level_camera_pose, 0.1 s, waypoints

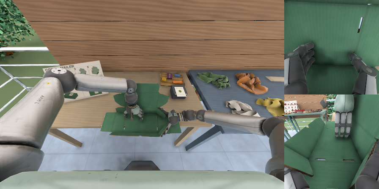R 106 640 306, -97 25 -6, -7 -2 100, 126, tips 0 -102 125, 23 104 127, 0 100 130, -23 102 129. L -64 661 350, 0 100 -3, -100 0 6, 96, tips 0 58 145, 23 -55 147, 0 -56 147, -23 -56 146. Base. Head 0 49. Camera 1461, 0 75 66, 100 0 0
R526660327403525494493498600126t500500500i500500500m500500500r500500500 L484665338500600497400500506096t500500500i500500500m500500500r500500500 B500500500 E500500

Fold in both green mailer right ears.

R523660328401513501501500600126i500498501m500503497 L483668337497600495400497507097i500501501m500500501r500507502 E496503
